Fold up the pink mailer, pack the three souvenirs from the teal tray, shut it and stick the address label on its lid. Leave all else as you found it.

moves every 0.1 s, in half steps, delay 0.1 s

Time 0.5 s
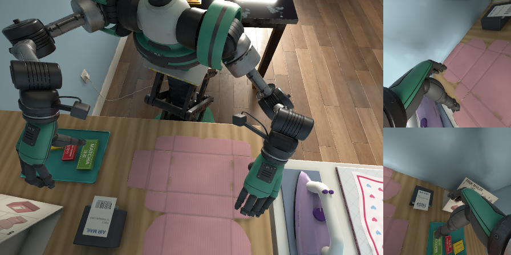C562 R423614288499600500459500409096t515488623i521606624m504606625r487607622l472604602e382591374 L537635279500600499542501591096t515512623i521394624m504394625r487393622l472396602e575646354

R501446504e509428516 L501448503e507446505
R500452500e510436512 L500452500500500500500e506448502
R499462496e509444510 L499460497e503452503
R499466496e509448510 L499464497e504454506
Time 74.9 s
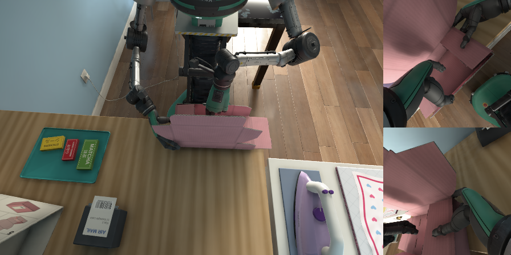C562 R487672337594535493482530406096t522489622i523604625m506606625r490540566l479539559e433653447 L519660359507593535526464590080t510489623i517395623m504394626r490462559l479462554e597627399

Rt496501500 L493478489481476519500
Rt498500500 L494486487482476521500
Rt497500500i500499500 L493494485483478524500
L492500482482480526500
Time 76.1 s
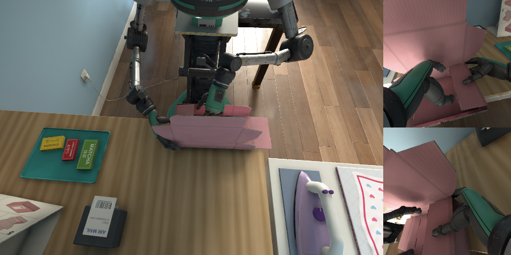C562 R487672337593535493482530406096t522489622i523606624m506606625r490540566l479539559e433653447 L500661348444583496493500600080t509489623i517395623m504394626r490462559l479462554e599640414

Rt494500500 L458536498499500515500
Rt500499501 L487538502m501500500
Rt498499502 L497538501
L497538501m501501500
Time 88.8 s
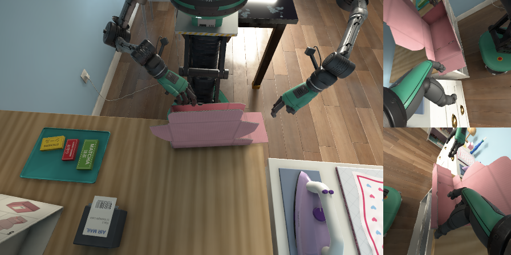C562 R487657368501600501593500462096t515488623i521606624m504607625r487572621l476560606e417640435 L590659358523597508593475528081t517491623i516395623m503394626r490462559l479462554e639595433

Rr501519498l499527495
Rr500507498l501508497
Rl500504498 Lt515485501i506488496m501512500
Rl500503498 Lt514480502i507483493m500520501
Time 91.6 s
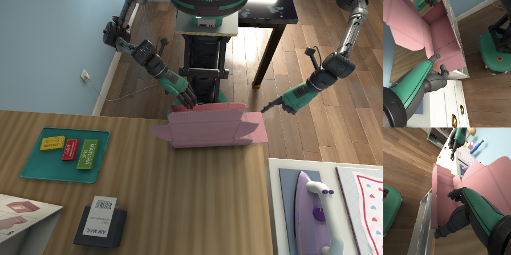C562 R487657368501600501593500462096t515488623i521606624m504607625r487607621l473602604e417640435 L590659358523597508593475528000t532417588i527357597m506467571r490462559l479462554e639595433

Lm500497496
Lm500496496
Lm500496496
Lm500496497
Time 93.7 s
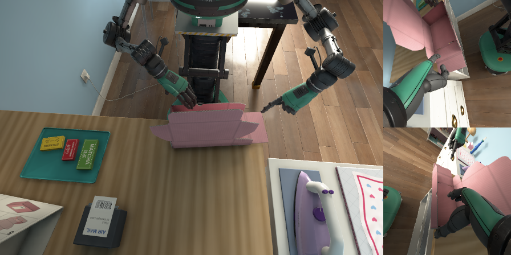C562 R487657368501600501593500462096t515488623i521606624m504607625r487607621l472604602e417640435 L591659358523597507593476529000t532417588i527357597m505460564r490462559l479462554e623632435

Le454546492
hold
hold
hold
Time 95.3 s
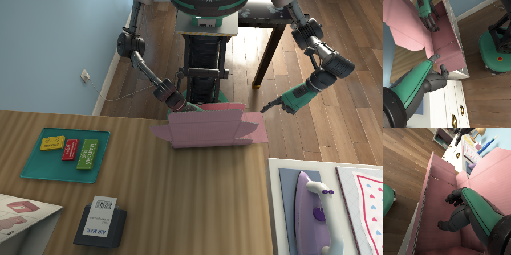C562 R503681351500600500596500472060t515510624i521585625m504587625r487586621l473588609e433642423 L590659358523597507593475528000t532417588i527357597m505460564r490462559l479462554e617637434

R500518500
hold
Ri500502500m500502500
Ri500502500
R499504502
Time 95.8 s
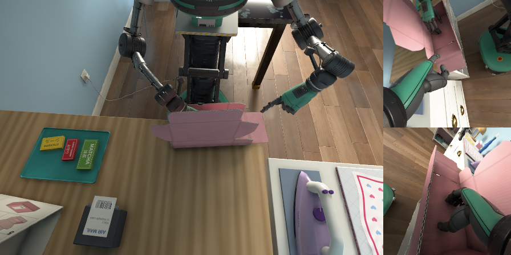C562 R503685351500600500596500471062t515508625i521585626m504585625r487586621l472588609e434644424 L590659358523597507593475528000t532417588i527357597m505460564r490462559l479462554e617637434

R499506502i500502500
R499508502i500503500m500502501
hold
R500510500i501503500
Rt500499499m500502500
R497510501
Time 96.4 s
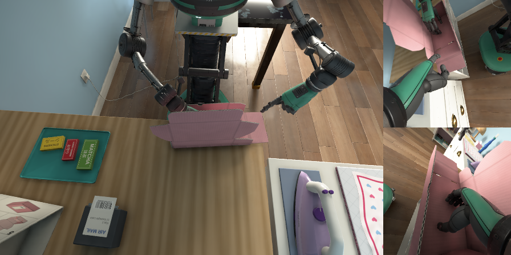C562 R503685351500600499596500471064t515507624i521587625m504585625r487586621l472588609e434644424 L590659358523597507593475528000t532417588i527357597m505460564r490462559l479462554e617637434

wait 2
Ri500499500m499503501
Rt499500501
R497508501501506503500
R494508500502512501500i500499500
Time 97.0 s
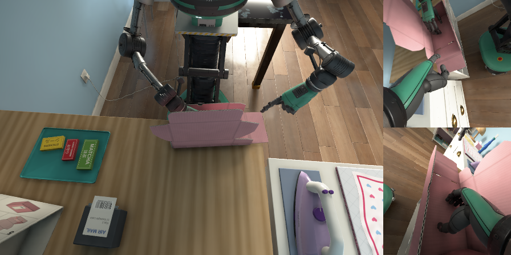C562 R503685351501600499596499471064t515507624i521587625m504585625r487586621l472588609e434644425 L590659358523597507593475528000t532417588i527357597m505460564r490462559l479462554e617637434

R492510497502516501500i500498500
R492510497502516501500t501500500i500499500
R494510500502510501500
Rt502499500
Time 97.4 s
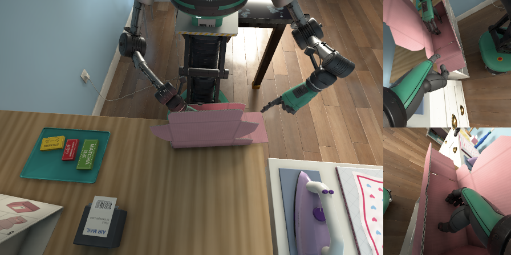C562 R503685350501600500593499462063t513508624i521586625m504588625r487586621l472588609e434645426 L591659358523597507593475528000t532417588i527357597m505460564r490462559l479462554e617637434

Rt503498500
Rm499499501
Rt503498500 L500504494
Rt503498500m500498501 L507522464500494500500e509486482
Rm500498501 L512542432500486500500e501484462
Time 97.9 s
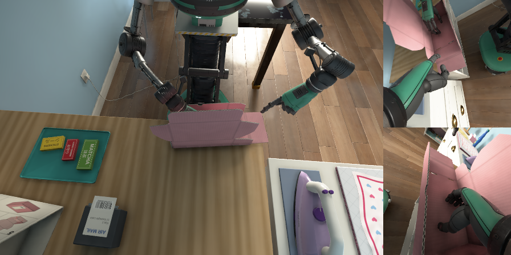C562 R502685350501600500592499461064t514508624i521586625m504588625r487586621l472588609e433645426 L591660357523597507593476529000t532417588i527357597m505460564r490462559l479462554e617637434

R496510501501502503500t503499501m500497501 L509554416500484500500
L498556416498488499500
Rm499497500 L482556421498494499500
R495510502t501500500i500499500m499499500 L471552428
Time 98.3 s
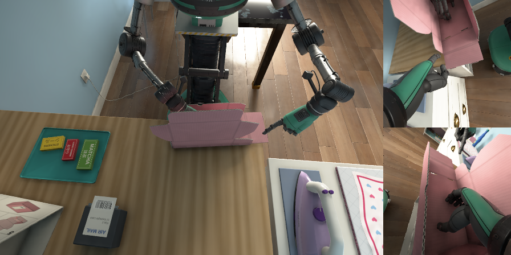C562 R502685350500600499592499461064t515507625i521586625m504588626r487586621l472588609e433645427 L591673338522597510589476538000t532417588i527357597m505460564r490462559l479462554e612636420

Rt500508499i500495500m500497499 L476532455
Rt501517499i499491500m500495500 L489512483
Rt501522498i499490500m500493500
Rt500514499i500494500m500495500
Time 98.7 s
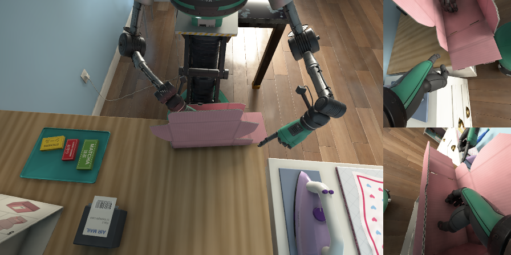C562 R502685350500600499592500461055t515514624i521582625m504585625r487586621l472588609e433645426 L588677332522597510589475538000t532417588i527357597m505460564r490462559l479462554e608635416

Rt500501500i501500500m500499500
R497512501t499491501i500503500m500502500
Rt499489501i500504500
R497514503t499488501i500505500m500503500
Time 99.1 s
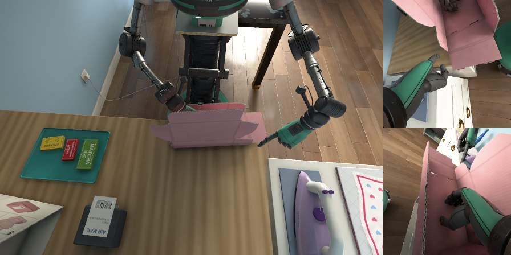C562 R502685350501600499592499460042t516524624i521579625m504582625r487586621l472588609e433645427 L588677333522597510589476538000t532417588i527357597m505460564r490462559l479462554e608636416

Rt499488501
Ri500505500
Rt500490501
hold
hold
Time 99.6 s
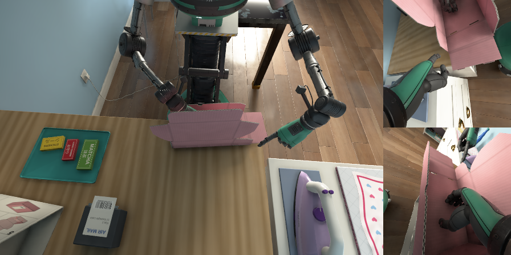C562 R502685350500600499592500460051t516517624i521583625m504584625r487586621l472588609e433645426 L588677333522597509589476538000t532417588i527357597m505460564r490462559l479462554e608636416

Rt499493500
hold
L496500499
L474500497
L448502496
Rm500502501 L443502505
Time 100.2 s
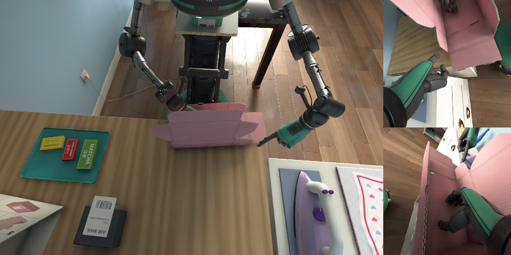C562 R502685350500600499592500460056t515513624i521583625m504584625r487586621l472588609e433645426 L586677333522597509589476538000t532417588i527357597m505460564r490462559l479462554e607636416

L452500517
L467498537500502500500
L479500552
L478502556502504501500
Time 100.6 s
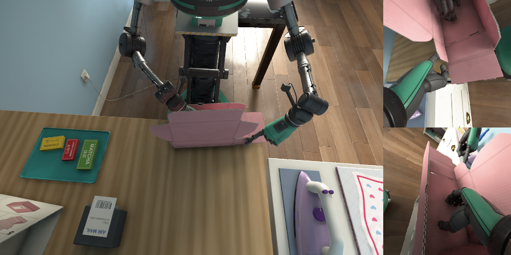C562 R502685350500600499592500460056t515513624i521583625m504584625r487586621l472588609e433645427 L576677336523597509589475537000t532417588i526357597m505460564r490462559l479462554e606639418

L466506552502502501500i502500501
L457508544502494501500i503502503
L450508537500484500500i505502502
L447506530500476500500i506501501
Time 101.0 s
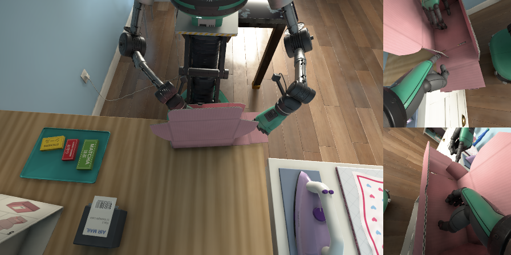C562 R502685350500600499592500460056t515513624i521583625m504584625r487586621l472588609e433645427 L569678348522597510589476538000t532417588i526357598m505460564r490462559l479462554e608642426

L442506524502474501500i505498498
L440506514502474501500i502496495
L439504504501472498500i498495493
L441502492501470498500i493495493e456520493
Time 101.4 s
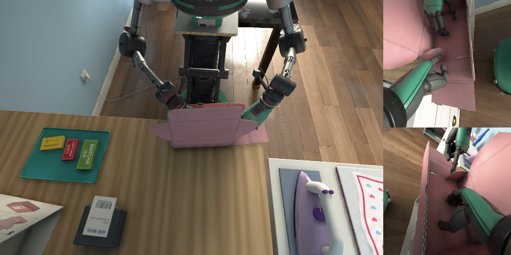C562 R502685350500600499592500460056t515513624i521583625m504584625r487586621l472588609e433645427 L557679353520597514580476554000t532417588i531357598m505460564r490462559l479462554e604646430

L447502483500472500500i491494492
L459502477500478500500i491495492
R497516501 L475502476498484499500i495495492
L490502486i502495493
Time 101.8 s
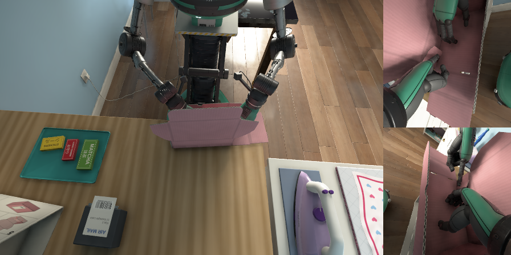C562 R502685350500600499592499460056t515513624i521583625m504584625r487586621l472588609e433645427 L546679351517597518568475569000t532417588i522353593m505460564r490462559l479462554e595649428

R497514503 L506502500500502500500i507495493
L529500515500516500500i511496493
R497516503 L551498523500530500500i513497494
L566496517500534500500i509499496
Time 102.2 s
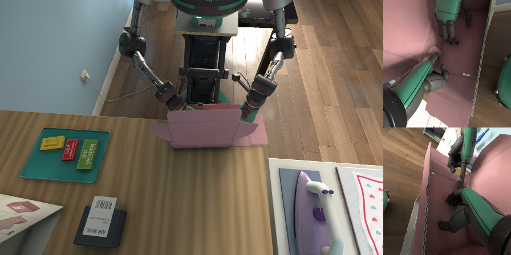C562 R502685350500600499592499460056t515513624i520584625m504584625r487586621l472588609e433645426 L547679351518597517569475568000t532417588i529351589m505460564r490462559l479462554e596649428

L570496506502532501500i501500499
R497514503 L569496493502528501500i493503505
L564496487502524501500i492502504
R497516503 L540496489500514500500i494501501
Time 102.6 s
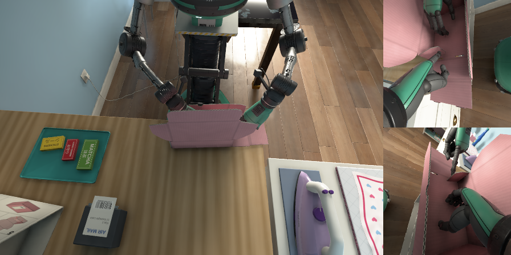C562 R502685350500600499592499460056t515513624i520584625m504584625r487586621l472588609e433645426 L563678352521597512584476548000t532417588i531354594m505460564r490462559l479462554e607644430

L515498495i497499499
hold
Li500499498
Li500501501
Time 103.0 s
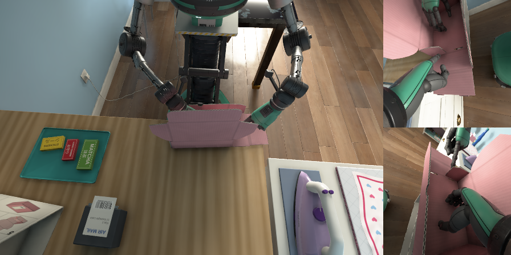C562 R502685350500600499592499460056t515512624i520584625m504584625r487586621l472588609e433645426 L567678351522597511586476544000t532417588i527355595m505460564r490462559l479462554e608643430

Li500502502
hold
L499502497
hold
hold
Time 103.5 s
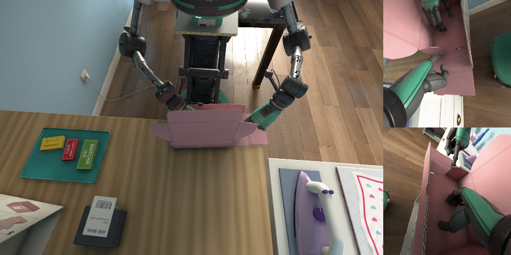C562 R502685350500600499592499460056t515512624i520584625m504584625r487586621l472588609e433645426 L567678351522597511586475545000t532417588i527356597m505460564r490462559l479462554e608643430

hold
L525504537497492508500
L550508573493484514500e538504612
R496514505 L560512592489482517500e535500640
L560512592489482517500e519492643
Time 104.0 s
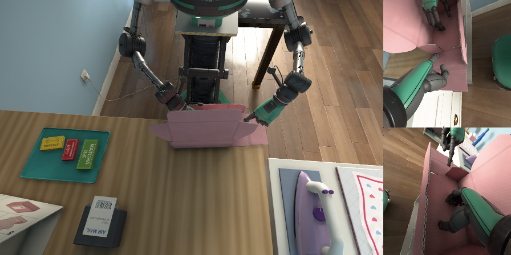C562 R502685350500600499592499460057t515512624i521584625m504584625r487586621l472588609e433645426 L573679361514599508584483552000t532417588i527356596m505460564r490462559l479462554e614644449

L552510591490484516500e502486641
L540510591491486512500e484482632
R497516503 L514506590e476480613
L486504580
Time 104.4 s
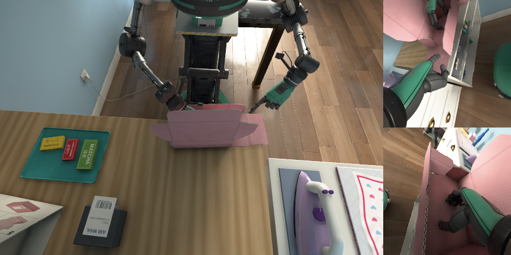C562 R502685350500600499592499460057t515513624i520584625m504584625r487586621l472588609e433645426 L583682380503600502579497561000t532417588i527356596m505460564r490462559l479462554e611640477

L458502545
L442502507
L449500477
L467500462503504499500
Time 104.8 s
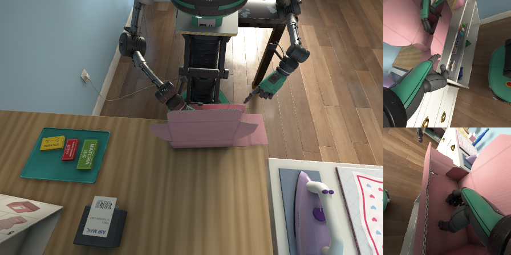C562 R502685350500600499592499460057t515513624i520584625m504584625r487586621l472588609e433645426 L574682388503600502579496561000t532417588i527356596m505460564r490462559l479462554e609641480

L487498448503512497500
L499496438503520497500
L498496434504524495500
L491498435505526493500i499500500
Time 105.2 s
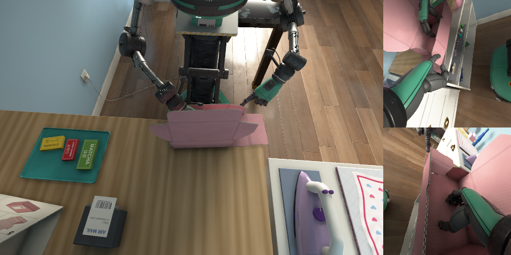C562 R502685350500600499592499460057t515513624i521584625m504584625r487586621l472588609e433645426 L571681379506600504584493554000t532417588i527357597m505460564r490462559l479462554e612643467

L482498438505526493500i497500500e498506406
L472500441503526492500i496499499e488508410
L462500446503528492500i496499498
L453500453503530492500i497498498
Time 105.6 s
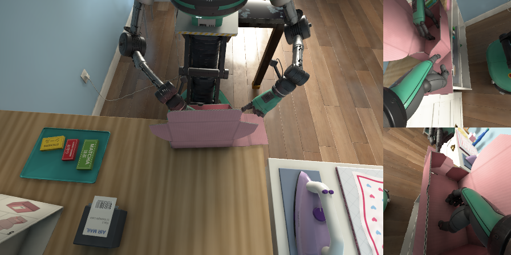C562 R502685350500600499592499460057t515512624i521584625m504584625r487586621l472588609e433645427 L568681366512599505592487536000t532417588i526357598m505460564r490462559l479462554e613644447

L445498463501530492500i500498497
L440498476501532492500i503497497
L443498494500530494500i506498498
L450498510501526498500i508499499
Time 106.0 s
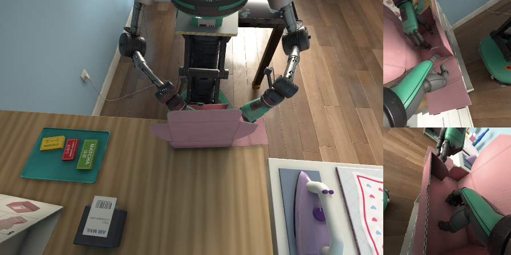C562 R502685350500600499592499460057t515512624i521584625m504584625r487586621l472588609e433645426 L556681358520598503597480511000t532417588i525355595m505460564r490462559l479462554e606644428

L463500521500516500500i507501501
L476500525i504500499
L489502517i500497495
L499502504i497495493
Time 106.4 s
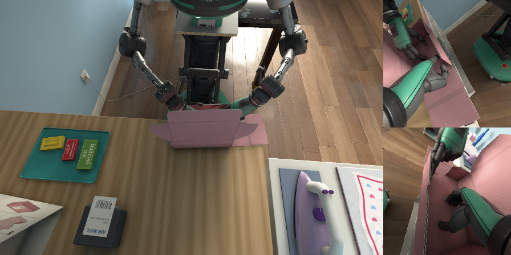C562 R502685350500600499592499460057t515512624i521584625m504584625r487586621l472588609e433645426 L549680361521598500598479502000t532417588i530356597m505460564r490462559l479462554e605645428

L516502485502496501500i497495493
L534500470500490500500i497495493
L551500476499480502500i499495493
L560502494500470506500i502496493
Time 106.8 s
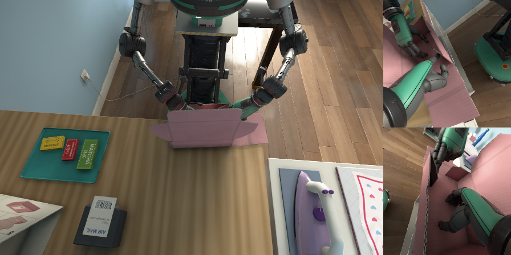C562 R502685350500600499592499460057t515512624i521584625m504584625r487586621l472588609e433645426 L552681359521598501598479506000t532417588i525353593m505460564r490462559l479462554e605644428

L566502511499468508500i502502502e530498558
L565502521498472506500i502506508
L541500515499484504500i501506508
hold
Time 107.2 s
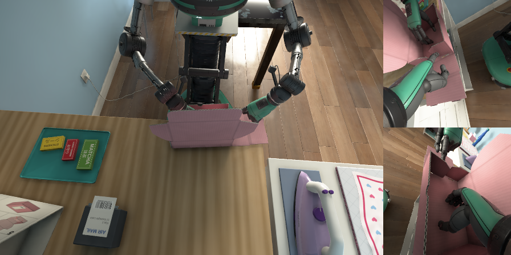C562 R502685350500600499592499460057t515512624i521584625m504584625r487586621l472588609e433645426 L567681361515599504595485528000t532417588i527354594m505460564r490462559l479462554e612643440

hold
L499502497501500498500
hold
hold
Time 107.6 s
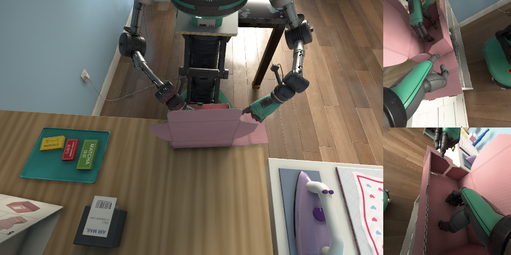C562 R502685350500600499592499460057t515512624i521584625m504584625r487586621l472588609e433645426 L567681361515599505594485529000t532417588i527356596m505460564r490462559l479462554e613643440

L516512527494490511500
L535522557491478520500
L544526571489474524500e505496634
R497514503 L543524569487474523500e486496633
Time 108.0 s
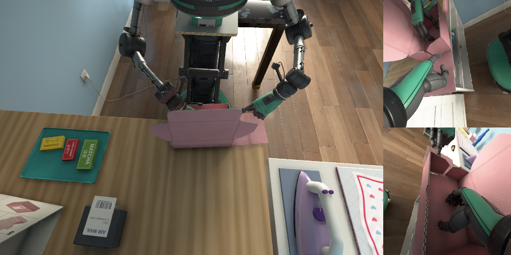C562 R502685350500600499592499461057t515512624i521584625m504584625r487586621l472588609e433645426 L570683367507600502593493537000t532417588i527356596m505460564r490462559l479462554e615643452

L543526569488474521500e470492630
L543528569488474521500
L544530567488474521500
L540536561491478520500
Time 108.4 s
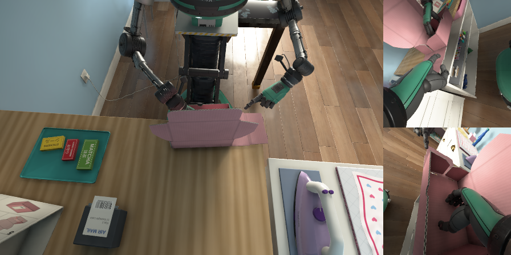C562 R502685350500600499592499460057t515512624i521584625m504584625r487586621l472588609e433645426 L579689382490599492584513554000t532417588i527356596m505460564r490462559l479462554e609641479

L526558535493486512500
L512576502
R497516501 L503556467500498500500
L503522444
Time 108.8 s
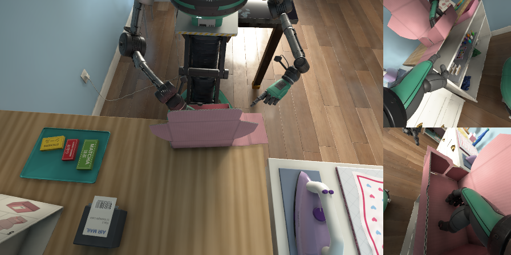C562 R502685350500600499592499460057t515512624i521584625m504584625r487586621l472588609e433645426 L585702389481597485575524562000t532417588i527356596m505460564r490462559l479462554e601642487

L503500437
L501488443
L500464464503502497500
L497442484504504495500i499500500
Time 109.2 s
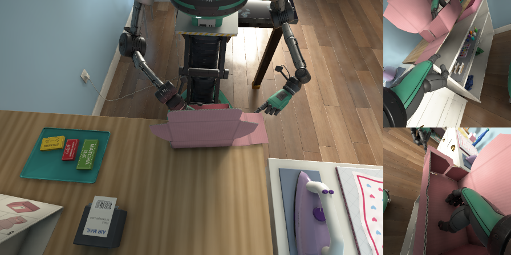C562 R502685350500600499592499460057t515512624i521584625m504584625r487586621l472588609e433645426 L586701377482597485575523562000t532417588i527357597m505460564r490462559l479462554e605645477

L496432492504504495500
L491432495506504496500i497500501
L481432493506504494500i497501502
L475436493505504493500
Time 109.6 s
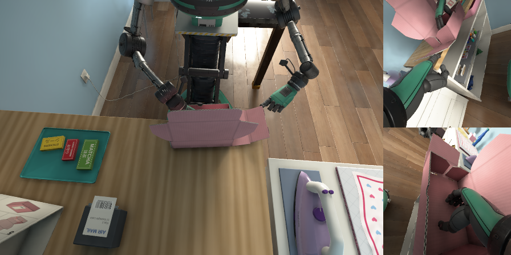C562 R502685350500600499592499460057t515512624i521584625m504584625r487586621l472588609e433645426 L585689376485598488578519560000t532417588i526357597m505460564r490462559l479462554e609642476

L467440492505506493500i500500499e514496479
L460442492506506494500i502497496
L454448492506504494500i505494491
L450454492506504494500i507492489
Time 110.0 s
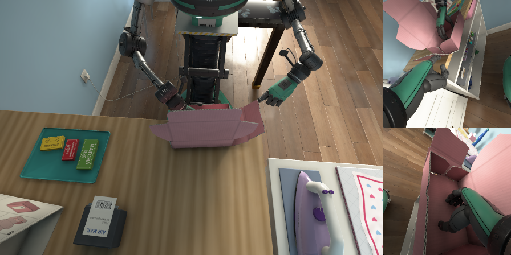C562 R502685350500600499592499460057t515512624i521584625m504584625r487586621l472588609e433645426 L578675375490599493581512558000t532417588i525359599m505460564r490462559l479462554e613641472

L445458493505506493500i507493490
L444464490505506493500i504496495
L447472487504504495500i500501503
L452478487504504495500i495504507
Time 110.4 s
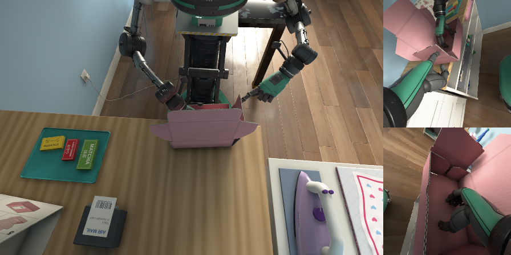C562 R502685350500600499592499460057t515512624i521584625m504584625r487586621l472588609e433645426 L566666374497600497583504555000t532417588i532352590m505460564r490462559l479462554e616641460

L450484491507504492500i491506509
L447490494509502488500i489511512
L451502495510500484500i492507507
L453516496510500484500i499500499
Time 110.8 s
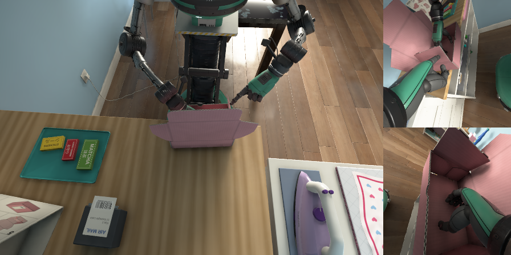C562 R502685350500600499592499460057t515512624i521584625m504584625r487586621l472588609e433645426 L557663372502600501584497554000t532417588i522359600m505460564r490462559l479462554e617641451

L458532498510500484500i509495494
L469538497510500484500i514495494
L482526498i515494491
Li515495491
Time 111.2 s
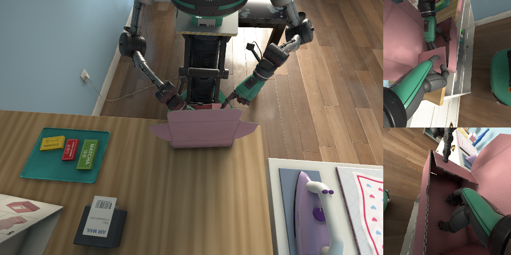C562 R502685350500600499592499460057t515512624i521584625m504584625r487586621l472588609e433645426 L549668372513599508583484554000t532417588i525357597m505460564r490462559l479462554e613643441

hold
Li500501502
Li488503507
R495514502 Li485503507
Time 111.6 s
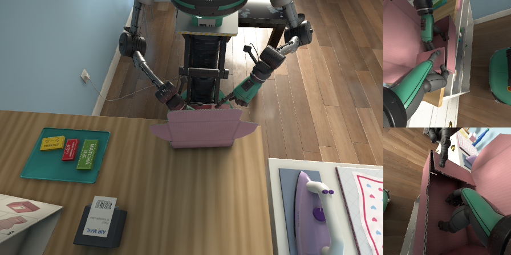C562 R502685350500600499592499460057t515512624i521584625m504584625r487586621l472588609e433645426 L548669372514599509583483553000t532417588i537352590m505460564r490462559l479462554e612643441

R495500502 L501502498i485505507
R497486503 Li485511512
R500468500t500497500i500501500 Li489511511
R500452500500498500500 Li498508508
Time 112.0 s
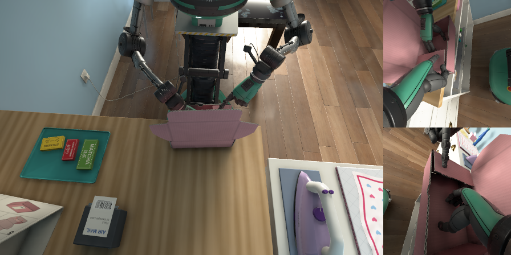C562 R502684351500600500592500460060t515510624i521585625m504586626r487586621l472588609e433645427 L548669372514599509583483553000t532417588i520356597m505460564r490462559l479462554e612643441

R501448503500494500500 Li511498498
L500502500503500499500i514495494
R500490500 L500502500i514496494
L500502500501500498500i515496492
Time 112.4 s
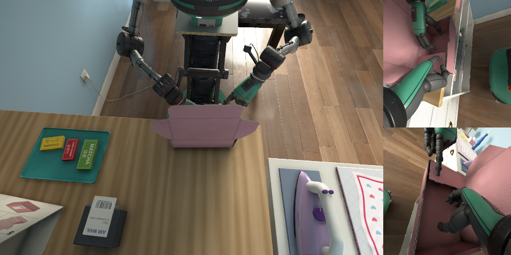C562 R502675351500600499593500463062t515508624i521585625m504586626r487586621l472589609e432643424 L548669372514599509583483553000t532417588i524358599m505460564r490462559l479462554e612643440

Li512497493
L499500502i504497497
L500500500500500500500i491503507
R500494500 Li485503507
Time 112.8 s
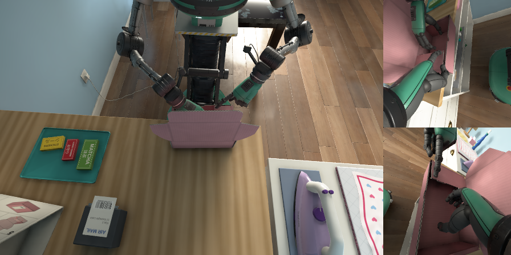C562 R502675351500600500593500463062t515508624i521585625m504586626r487586621l472589609e432643424 L548669372515598509583482553000t532417588i538353590m505460564r490462559l479462554e612643440

R503462499500492500500 Li485509512
R511434500500484500500 Li485509509
R540438500500478500500 Li488504503
R570460502500474500500 Li495497495
